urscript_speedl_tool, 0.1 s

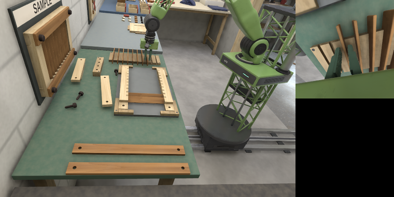R 55 547 1148, 0 100 0, -100 0 -7, 18. Base. Camera 564, 6 60 80, 99 -11 0

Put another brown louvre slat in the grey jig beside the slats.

speedl(in_tool([0.000, 0.000, 0.000, 0.00, 0.00, 0.00]), a=5)
rq_move(255)
set_base([0.000, 0.000, 0.00])
